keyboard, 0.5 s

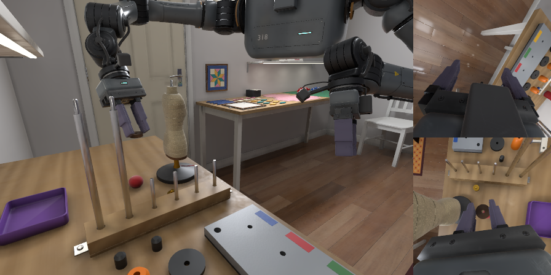R -169 135 489, 37 87 -33, -65 -1 -76, 31. L 304 175 435, -3 93 -36, -62 -30 -73, 94. Base. Camera 297, 0 31 95, 100 2 0

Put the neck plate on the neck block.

R> d19 r101 w58 q22 x6
